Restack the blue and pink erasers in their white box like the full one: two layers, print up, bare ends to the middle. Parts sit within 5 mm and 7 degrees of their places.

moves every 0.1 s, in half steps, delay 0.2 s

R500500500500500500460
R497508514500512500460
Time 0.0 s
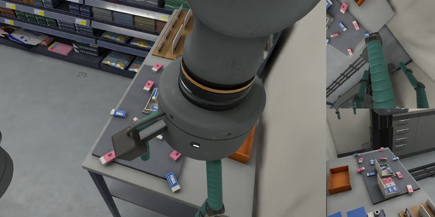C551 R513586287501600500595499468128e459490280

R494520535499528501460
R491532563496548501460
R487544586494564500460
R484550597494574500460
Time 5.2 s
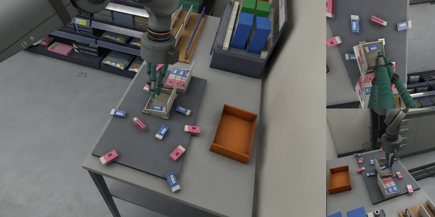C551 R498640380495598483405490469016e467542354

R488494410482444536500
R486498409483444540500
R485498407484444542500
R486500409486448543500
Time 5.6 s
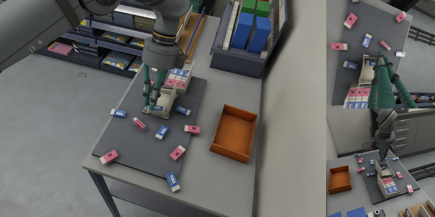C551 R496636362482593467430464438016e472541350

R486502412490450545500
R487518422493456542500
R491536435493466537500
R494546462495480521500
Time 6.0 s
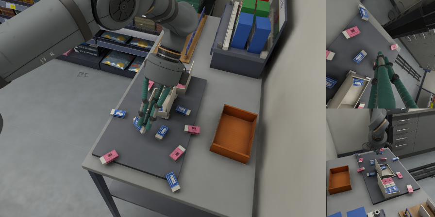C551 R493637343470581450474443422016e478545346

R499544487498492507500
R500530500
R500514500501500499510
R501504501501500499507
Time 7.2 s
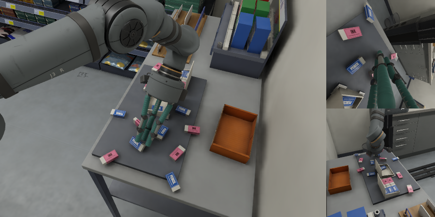C551 R493644338467577445490439421023e481557345

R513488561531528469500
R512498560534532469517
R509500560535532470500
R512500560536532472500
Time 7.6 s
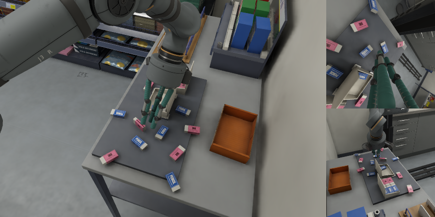C551 R496639351476591465466459415023e478542344

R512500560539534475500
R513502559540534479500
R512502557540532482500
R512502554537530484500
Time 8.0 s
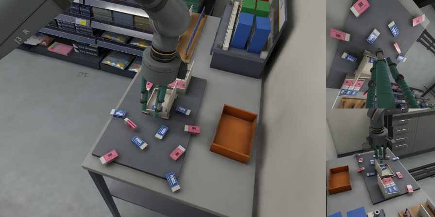C551 R498639364490599497440491421040e473526340

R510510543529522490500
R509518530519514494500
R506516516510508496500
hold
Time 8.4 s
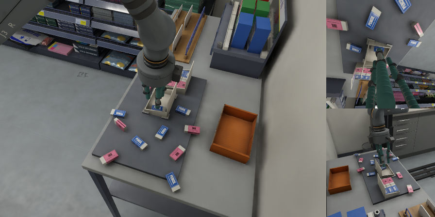C551 R500641374502598521426516435040e470521338

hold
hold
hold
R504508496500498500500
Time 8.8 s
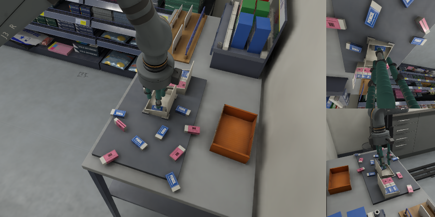C551 R501642375504597524424519437040e471522338

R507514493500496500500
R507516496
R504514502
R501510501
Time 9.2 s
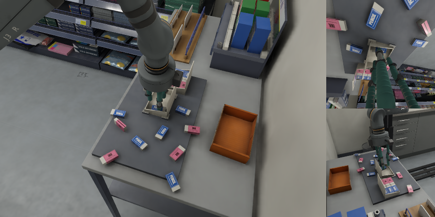C551 R502644375503597524425518436040e472524338

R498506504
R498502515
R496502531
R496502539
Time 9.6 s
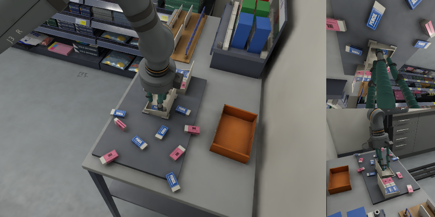C551 R502646375503597524425518436040e473526338

R494502538
R496500523
R497496508
R497488503
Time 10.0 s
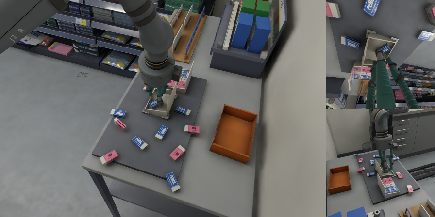C551 R502646383504597524426518436040e471528342

R499480501500500500505
R500486500
hold
hold
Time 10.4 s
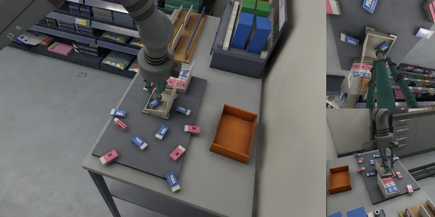C551 R501643383504597524426518436042e470526342

hold
hold
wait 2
R506500497493504496492
R513500496486506491500
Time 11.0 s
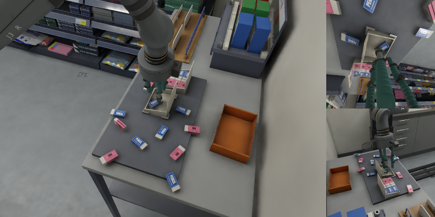C551 R501643383503597524426518436045e470526342

R514500498482508489500
R514504495482508489500
R510518496
R506530497496502496500
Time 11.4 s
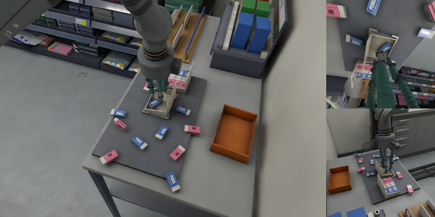C551 R503643383509598515424516437037e467527345

R503524500
R499512501
hold
hold
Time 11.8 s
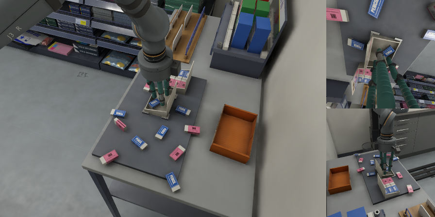C551 R505647382513599510423516438037e467531348

hold
R500500500500500500490
hold
R500500500
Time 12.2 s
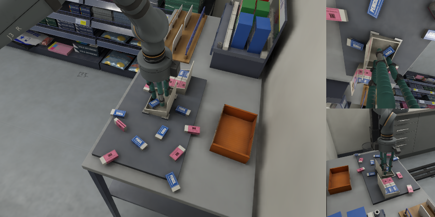C551 R505648382513599510423516438037e466531348

hold
hold
hold
R497478500497486500500
R493460501493468498500
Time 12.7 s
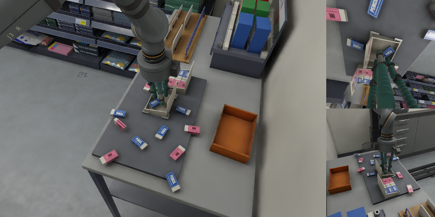C551 R505648382513599510423516438029e466531348

R483466502487442495500
R477486502482418492500
R474496505480404494500
R474500502479402495500
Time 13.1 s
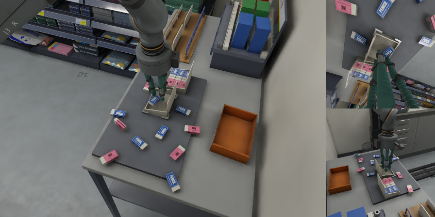C551 R503642382512599508441514421029e464527348

R474498502477402496500
R474498502479402498500
R474498505479402501500
R476500503477402502500
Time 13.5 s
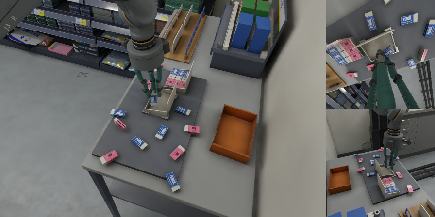C551 R497641383514599501510500401029e461526351

R484500501477402502500
R496500498477402505500
R512500495477402508500
R521500494476402509500
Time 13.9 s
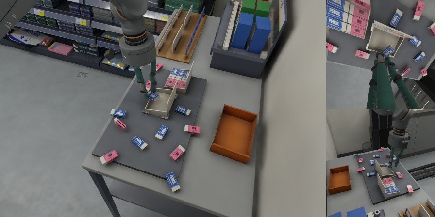C551 R492641384515599495575485435029e458527354

R526500492476402509500
R524500494477402510500
R524498494477404513500
R526498492475404515500
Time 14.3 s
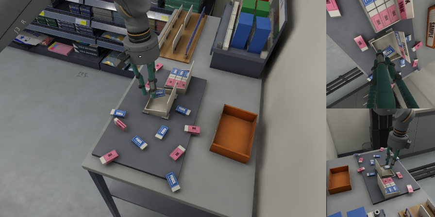C551 R496641382516598488599485506029e460531354

R529500493475404515500
R524500494477410516500
R517500495483428514500
R513500496487450509500
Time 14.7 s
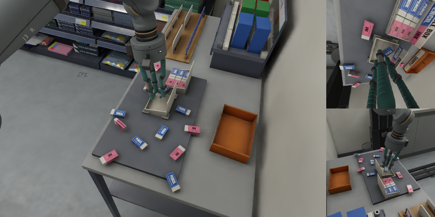C551 R502641381517597481570502571029e463536354

R509500497491474505500
hold
R500500500500498500500
hold
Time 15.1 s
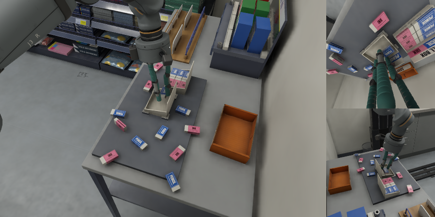C551 R505641380517596477536515592029e465539355

hold
hold
hold
R500502500500502500500
R500508500
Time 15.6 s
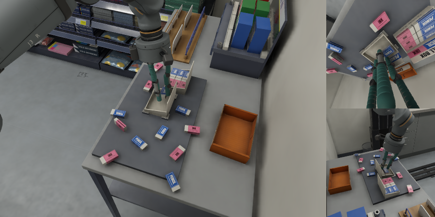C551 R505641380517596477535515592029e465539355

R500524503
R501536504
R501528504
R501512504501500499508
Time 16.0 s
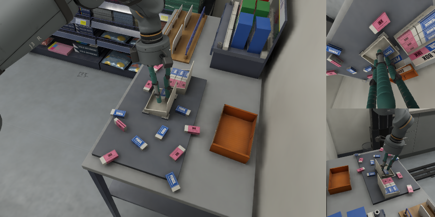C551 R505644380517596477536516592029e465541355

hold
hold
hold
hold
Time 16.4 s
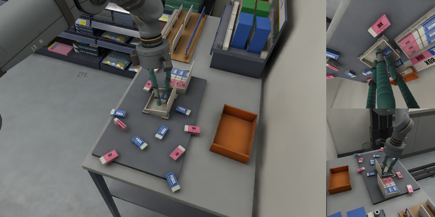C551 R505647381517596478536515592037e465544356

R500492500
R499484501
R499488501
hold
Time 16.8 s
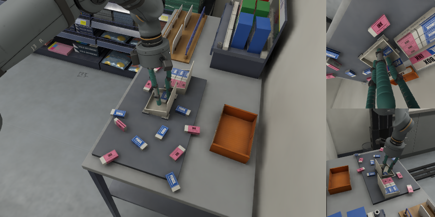C551 R505646381517596478536515592037e465544356

hold
R498474504
R496444507
R496416507500502500500
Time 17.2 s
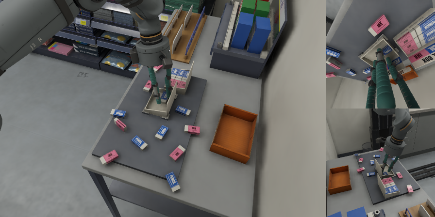C551 R505644381517596478536515592037e465543356

R503408503503510500500
R540434482514534495500
R577472456524560494507
R597504443528570495500
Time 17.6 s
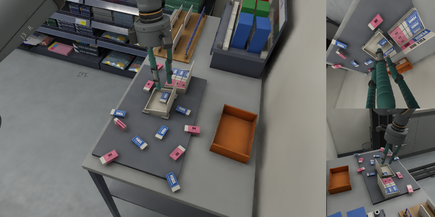C551 R505627382517596480542512590037e463533354

R593524447527566497500
R561558465519546496500
R528584483509524497500
R507582496
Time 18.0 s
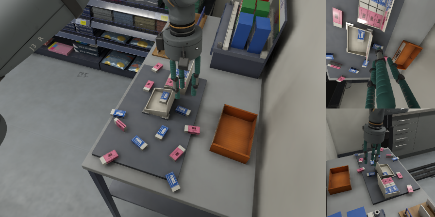C551 R525629370514599491579494561044e475529341

R503560500501502499500
R500530500
hold
R499500501
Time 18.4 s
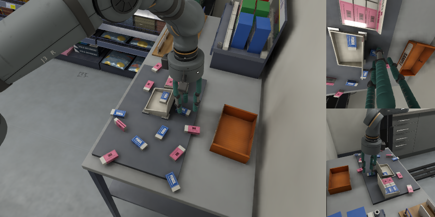C551 R526644369514599492583493555044e480539341

hold
hold
hold
hold
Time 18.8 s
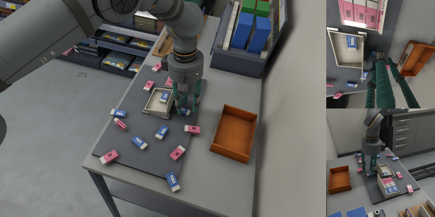C551 R526645369514599493583492555044e480539341

R500510500500498500500
R501518501
R501518501
R500512500
R499506499
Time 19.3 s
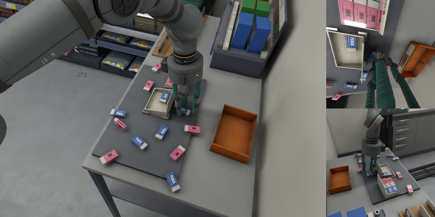C551 R526647370514599493583492556044e481541342

hold
R500502500
R500502500500500500483
R500500500
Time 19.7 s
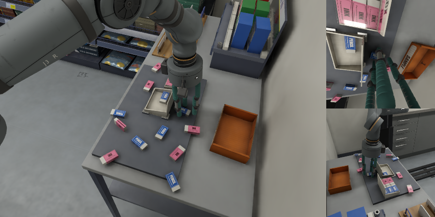C551 R526648370514599493583492556044e481542342

hold
hold
hold
hold
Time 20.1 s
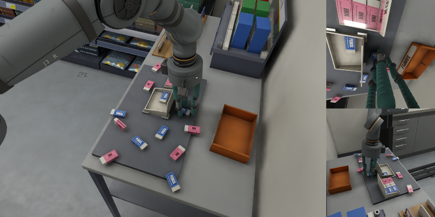C551 R526648370514599493583492556032e481542342

hold
R500500500500500500497
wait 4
R500474500
R500446500
R500418500
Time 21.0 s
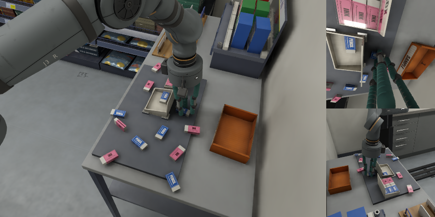C551 R526648370514599493583492556029e481542342

R497404503500506500500
R481412512501532501500
R461436523503562503500
R449466531501580504500
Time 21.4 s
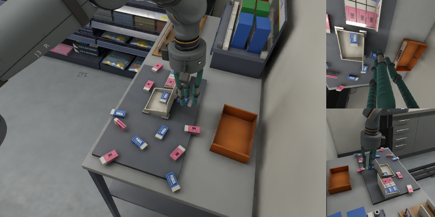C551 R526632370514599493584492554029e478531339

R444490533501588504500
R444502533500592503500
R442502532499592501500
R442504532496592501500
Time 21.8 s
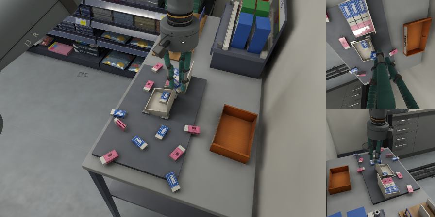C551 R516623376507599490600493502029e473529344

R445514532494588500500
R461548523494564500500
R477580513497538500500
R491580505500518500500
